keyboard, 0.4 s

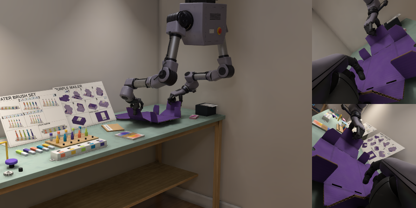R 127 602 2969, -28 96 -9, -90 -29 -32, 27, tips 15 17 108, 23 74 110, 5 43 74, -11 41 66, -27 38 60. L -116 600 2732, 10 96 28, -33 29 -90, 26, tips 15 -18 109, 23 -74 109, 5 -44 74, -11 -40 66, -27 -38 60. Base. Camera 693, 0 19 98, 100 0 0

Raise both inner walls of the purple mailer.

R> a19 r22 w9 k1 q8 j2 x15 thumb 1 1 0 L> d51 r22 w49 i2 q1 l1 x1 thumb 1 -1 -1
